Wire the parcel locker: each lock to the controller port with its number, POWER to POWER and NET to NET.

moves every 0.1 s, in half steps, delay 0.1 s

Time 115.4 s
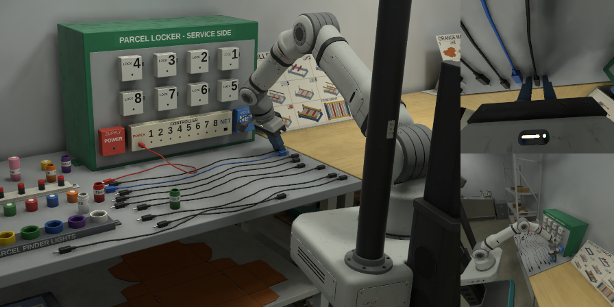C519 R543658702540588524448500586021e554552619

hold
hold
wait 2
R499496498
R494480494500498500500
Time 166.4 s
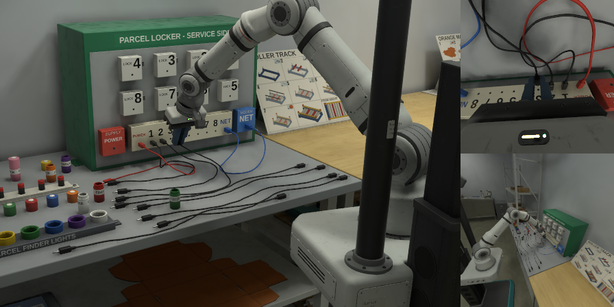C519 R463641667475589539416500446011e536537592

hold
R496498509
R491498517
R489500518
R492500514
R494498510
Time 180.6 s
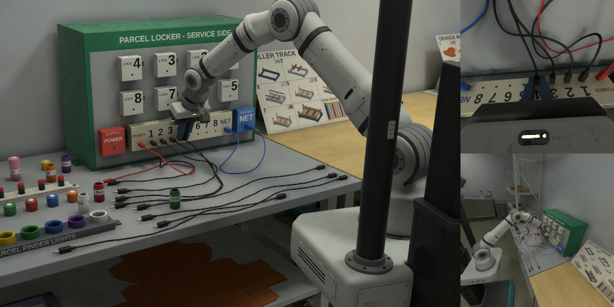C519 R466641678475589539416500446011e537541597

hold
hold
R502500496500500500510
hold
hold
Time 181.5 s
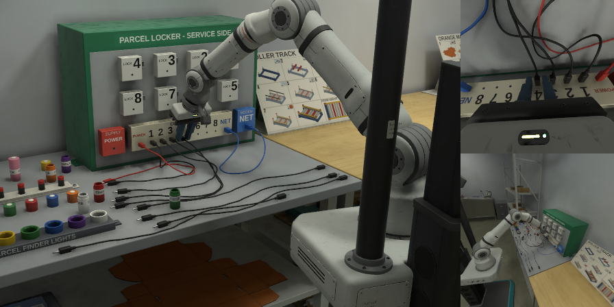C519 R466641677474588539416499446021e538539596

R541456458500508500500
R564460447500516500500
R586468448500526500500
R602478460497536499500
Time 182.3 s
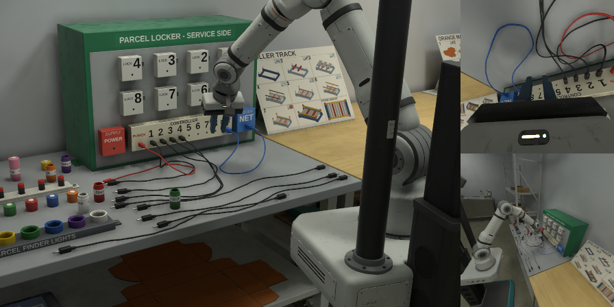C519 R498630663491589546402499482021e555520582

R605502495500550500500
R604506496500550500500
R602508497499550498500
R603508499499548498500
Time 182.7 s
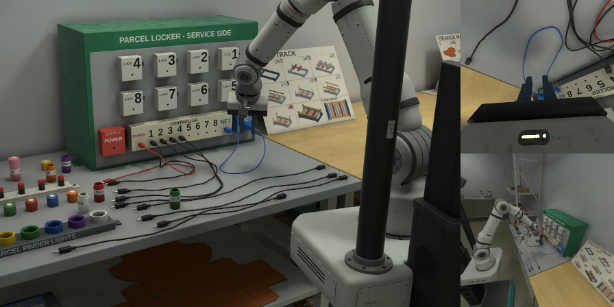C519 R520631663507589546402499518021e561517581

R602512497500548500500
R602514497500550500500
R602520497499550498500
R602524497499548498500
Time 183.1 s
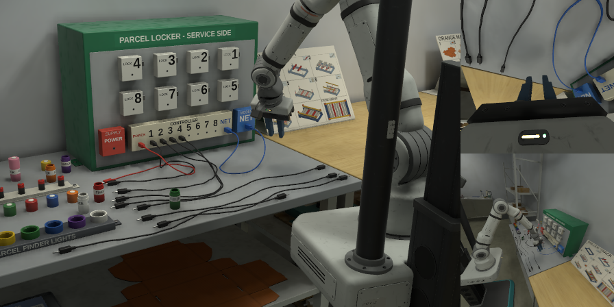C519 R542633663523589540414499551021e566516583

R599530496499548498500
R595536496500546500500
R581544497499540498500
R565546497499530498500
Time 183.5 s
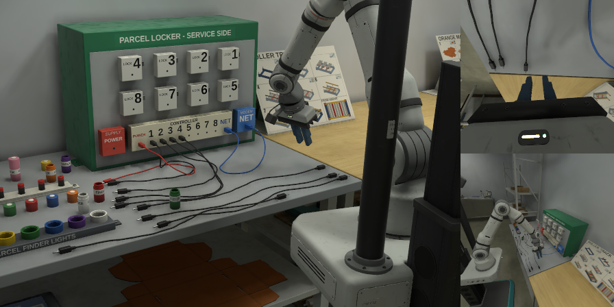C519 R562640662535589529436500577021e569519590

R538542499502520499500
R518536499502510499500
R506520499
hold
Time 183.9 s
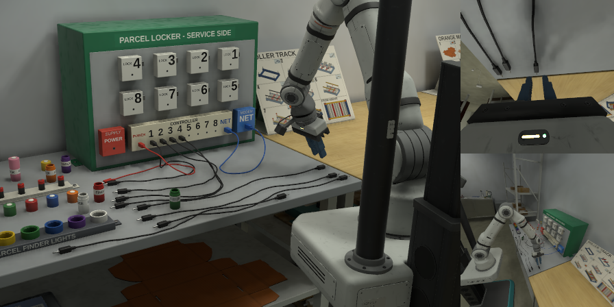C519 R569649662539589525446500584021e569522596

hold
hold
R502516503500502500500
R506532506
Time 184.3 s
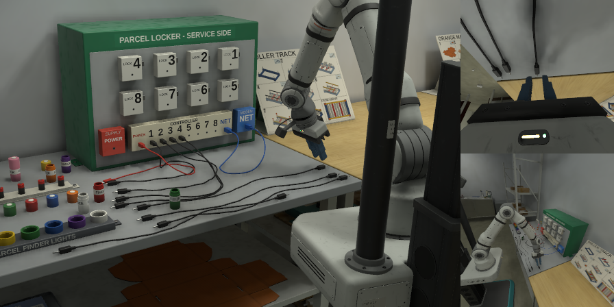C519 R569649662539588525446500584021e569523596

R505538504
R503530501
R501520497
R500514500
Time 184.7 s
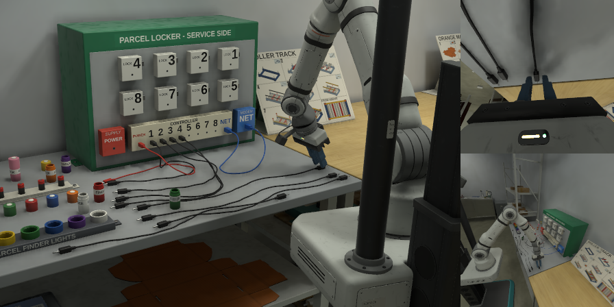C519 R570656663540588525447500585021e567526601

hold
hold
R500500500
hold
R500500500500500500479
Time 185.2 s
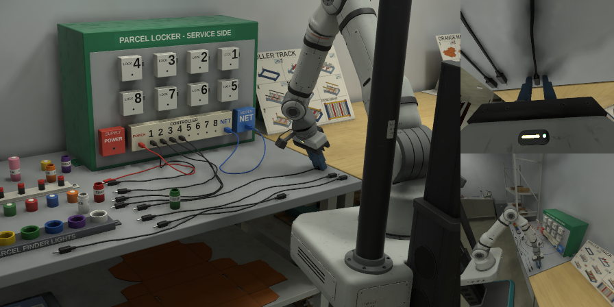C519 R570658663540588525447500585021e567527601

hold
hold
hold
R499496498
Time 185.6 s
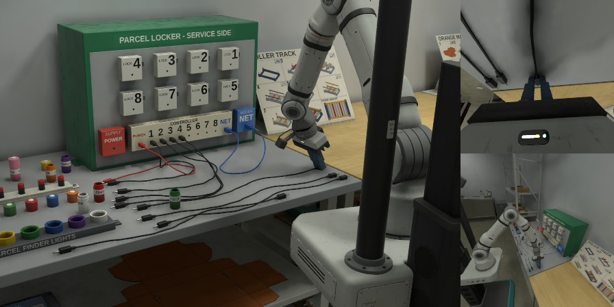C519 R570658663540588525447500585011e567527601

R495480499498498501500
R486460499498494501500
R470440504498484504500
R454434508496472505500
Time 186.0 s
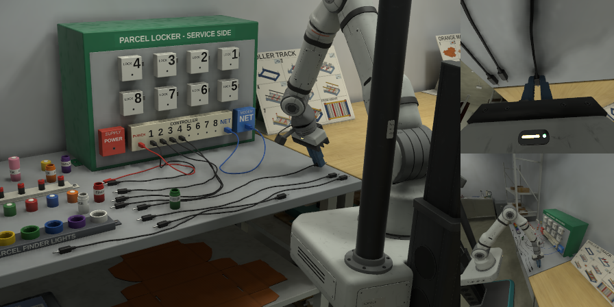C519 R568652663538589525444501583011e568523596

R439438514494460506500
R428450516494452506500
R423462519494448506500
R424470521496448505500
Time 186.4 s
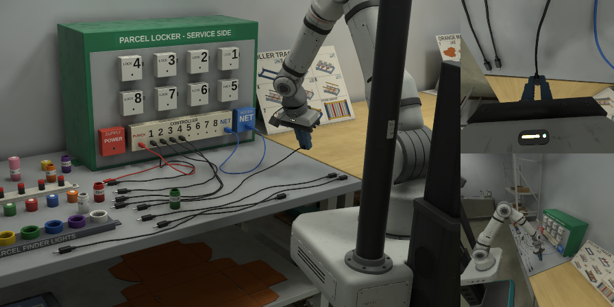C519 R555640665526591531422501563011e568518589

R424478521496446505500
R424482521497446502500
R424488521498446501500
R422492522500446500500
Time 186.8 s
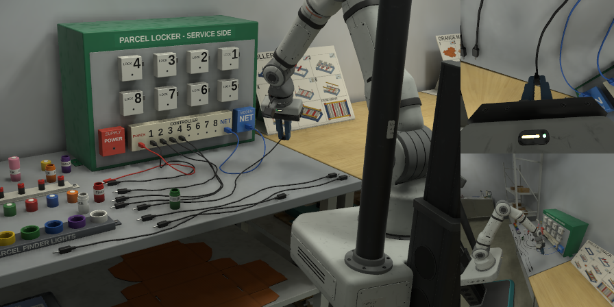C519 R539636669511593536404500529011e566518588

R423496523503446501500
R423500523503446501500
R423504526505446501500
R422506529508446502500
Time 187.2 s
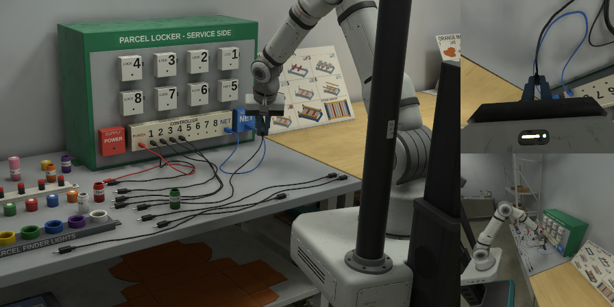C519 R523635674497592538400500491011e562521591

R419510532508448502500
R418514538509450504500
R426518545507460505500
R439520547506470503500
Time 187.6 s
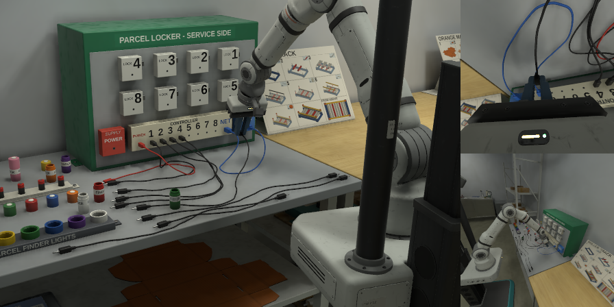C519 R505638681480590539410500456011e557528597

R457516541504482502500
R471512530
R488504516
hold
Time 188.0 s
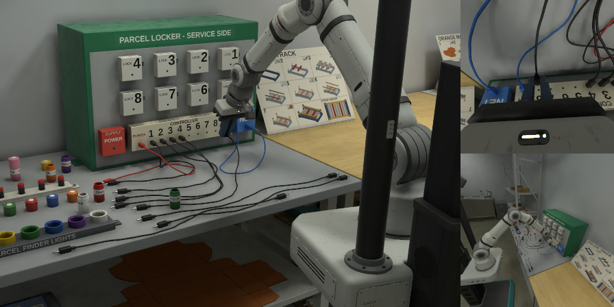C519 R497641689475589539416499446011e553534602

hold
hold
R496500509500498500500
R491502517
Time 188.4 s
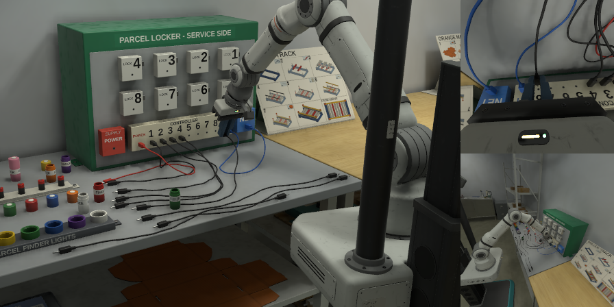C519 R497641689474588539416499446011e553534603

R489502518
R492500514502500499500
R493498511
R493500508
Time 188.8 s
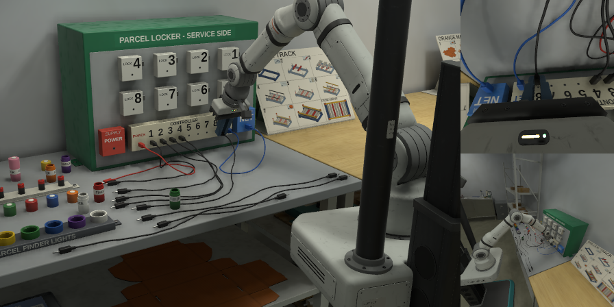C519 R495641692475588539416500446011e552537604

R496500505
hold
hold
R493500508
R490500515
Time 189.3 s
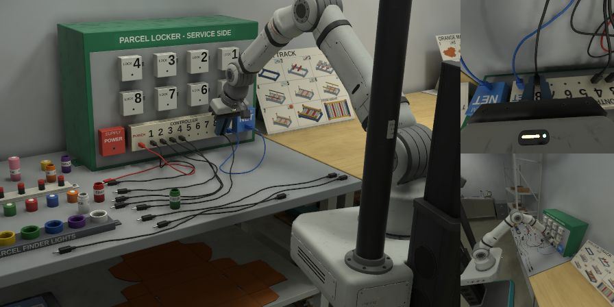C519 R494641693475589539416500446011e551537605

R488500519
R488500519
R488500519
hold
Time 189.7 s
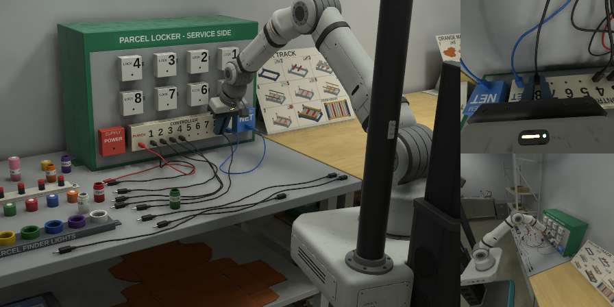C519 R493641695476589538416500446011e550539606

hold
hold
R490500515
hold
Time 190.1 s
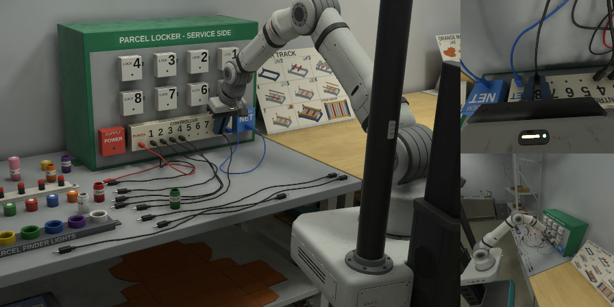C519 R493641695475589538416500446011e550539606

R495500507
R501500497
R503500494
hold
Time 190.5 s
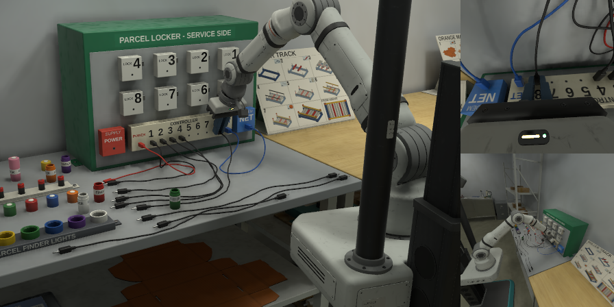C519 R493641695474588540416500446011e551538606

hold
R502498499500500500500
hold
hold
hold
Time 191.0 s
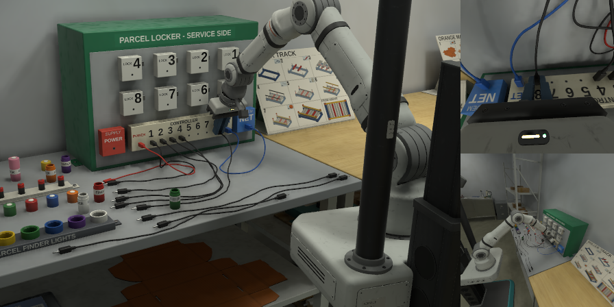C519 R493641695474588540416500446011e551538606

hold
hold
hold
hold
R500498500500500500510
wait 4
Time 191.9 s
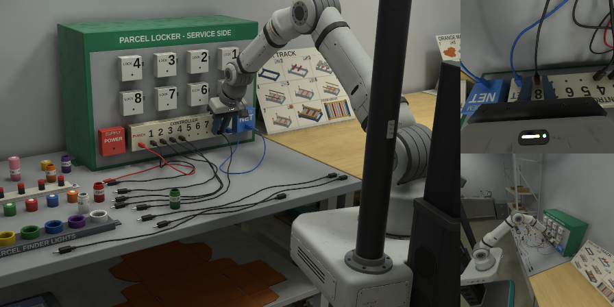C519 R493641695474588540416500446021e551538606

R506490490
R516472475497500499500
R532460456497506499500
R549456442496512498500
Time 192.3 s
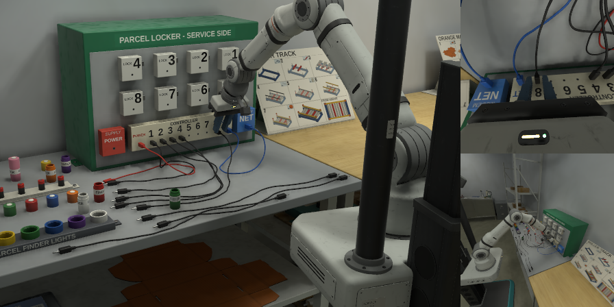C519 R496637691475589539415500447021e554533602

R565464433495522496500
R578474432493534495500
R584486438491544496500
R585490447489550497500
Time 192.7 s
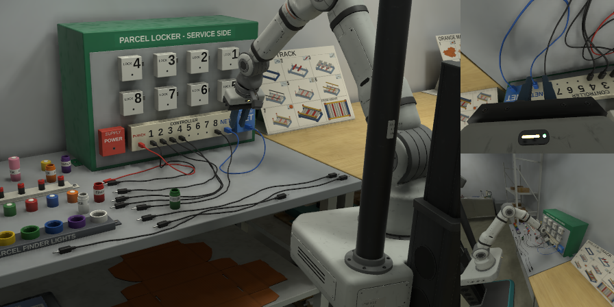C519 R512631677486591539406500467021e561522591

R584494454489552497500
R583498457492552498500
R582500458495552499500
R582502458496554500500
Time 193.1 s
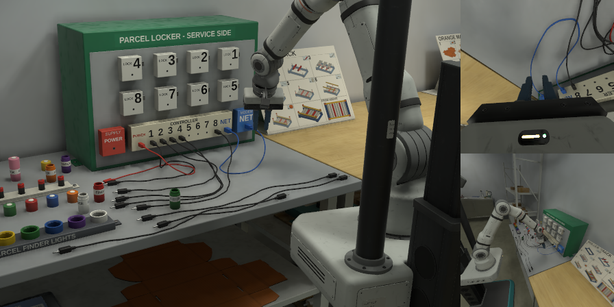C519 R529630668501593536400500503021e566516584

R581504460497554499500
R581508460499554498500
R578512460502552499500
R579514461503552498500
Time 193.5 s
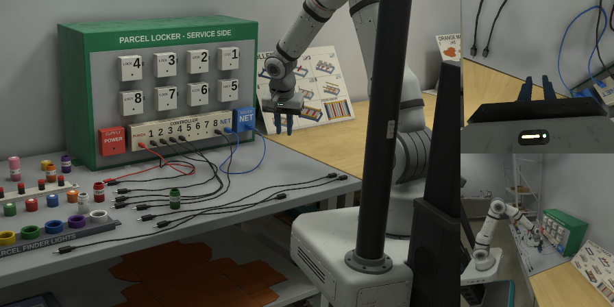C519 R546632660515593533409500541021e571513580

R579516461505554497500
R579520461506554494500
R579526461508552493500
R578532462507552492500
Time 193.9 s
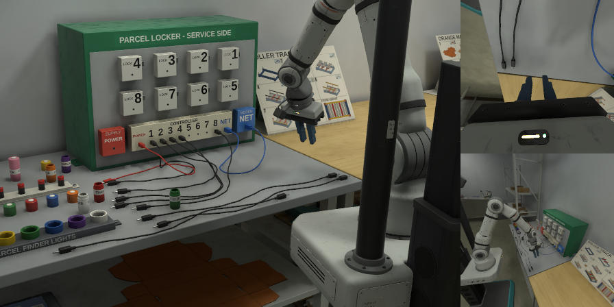C519 R563636652530591529430500572021e574512580

R568540466505546493500
R556546473503538494500
R539546480501526495500
R521540488502514496500
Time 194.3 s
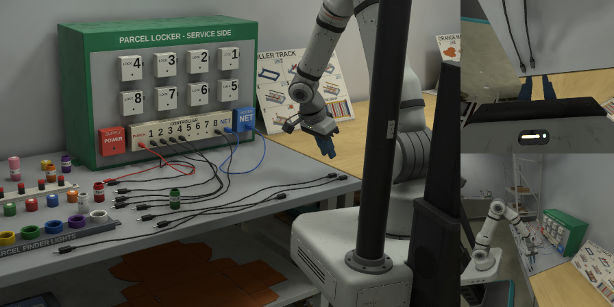C519 R575645647541589521453500588021e573515586

R509528495502506499500
R502512499500502500500
hold
hold
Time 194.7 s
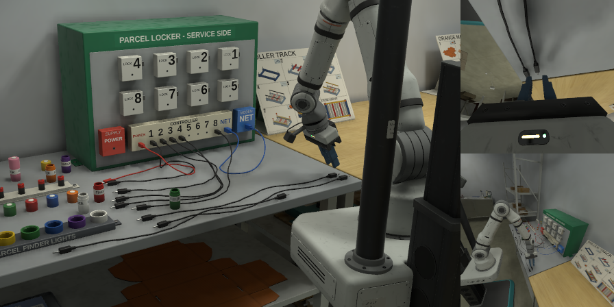C519 R576648646542588521455500589021e572517588

R500502500
R500518500500494500500
R499534498500490500500
R499538498500492500500
R500532500
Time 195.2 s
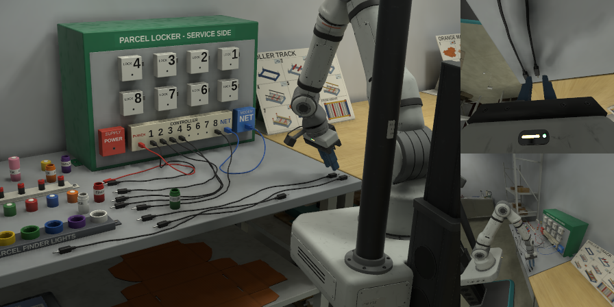C519 R576653646541588522451500587021e570520592

R500522500
R500514500
hold
hold
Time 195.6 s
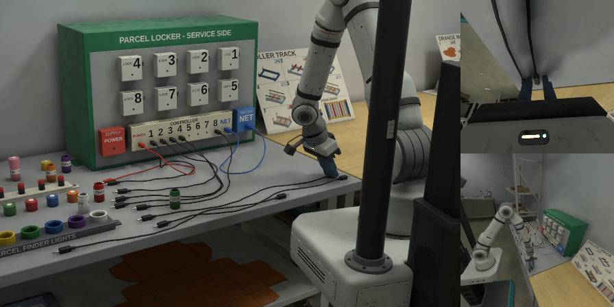C519 R576657646541588523451500587021e569521595

R500500500
hold
R500500500500500500479
hold
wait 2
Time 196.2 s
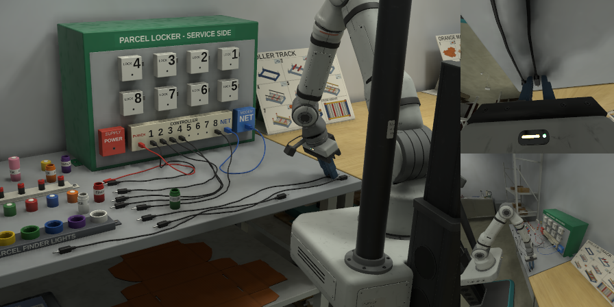C519 R576657646541588523451500587012e569521595

R500496500
R493478500500498500500
R482458501498492501500
R463440508498482504500
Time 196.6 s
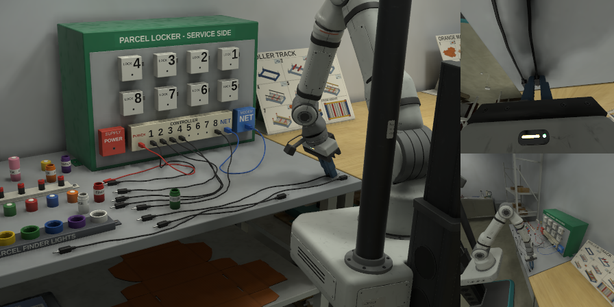C519 R575655646541588523450500587011e570519591

R444436516496470505500
R426440524494458506500
R416450530494452506500
R411462533495448507500
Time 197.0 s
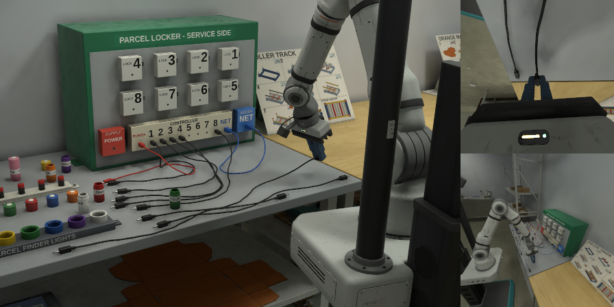C519 R562642650531591529431501572011e571514582

R411470533494446506500
R410478536495444503500
R410484536497444502500
R410490536499444503500
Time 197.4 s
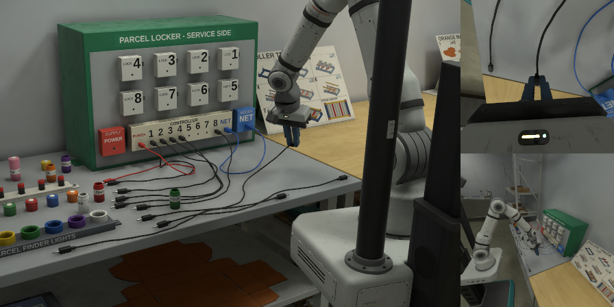C519 R543636656516593534408501540011e568515581

R410492536501444502500
R408496537503444501500
R409500538504444500500
R410504540505444501500
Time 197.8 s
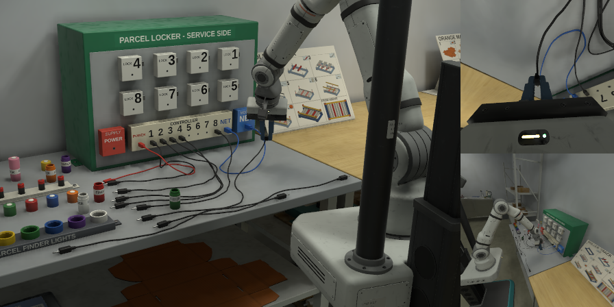C519 R524635664501592538400500501011e562518585

R409506543507446500500
R407512547508448502500
R407516551509450504500
R418518554507458505500
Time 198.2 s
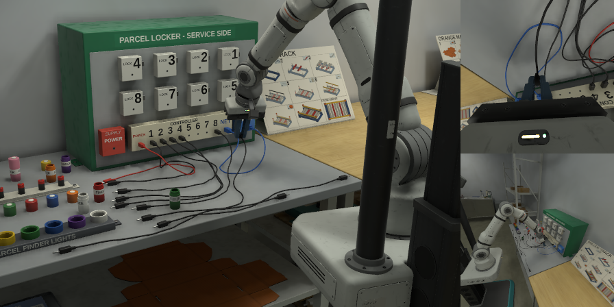C519 R504637673485590540407500464011e555525592

R431518553506470503500
R452514546504482502500
R471510533
R488506519
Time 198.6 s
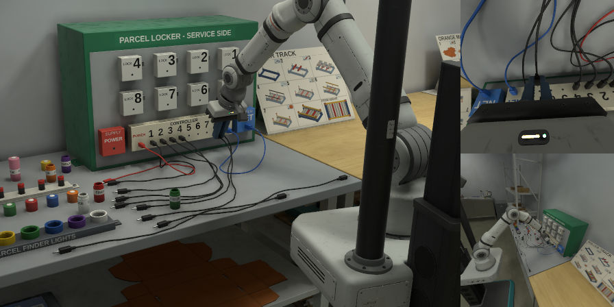C519 R491641683475589539416500446011e550533599

hold
hold
R502498499
hold
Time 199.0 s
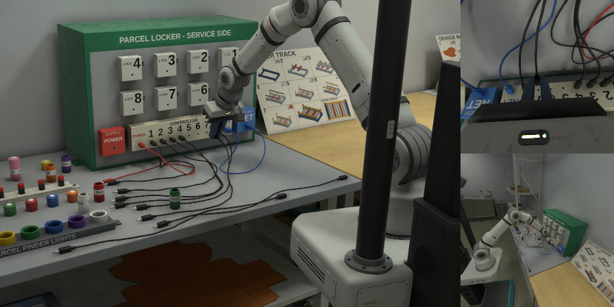C519 R490641684475589539416500446011e550534600

hold
R496498509
R491498517500498500500
R489500518
R492500514
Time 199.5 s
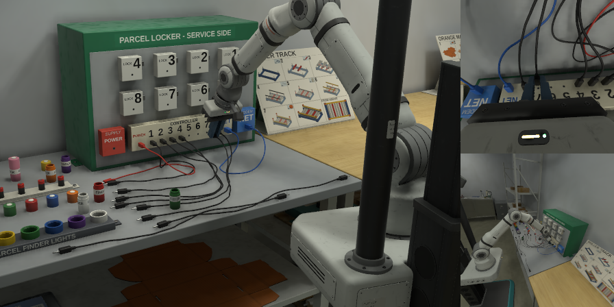C519 R489641687475589539416500446011e549535601

R493498511
R494498510
R497500506
hold
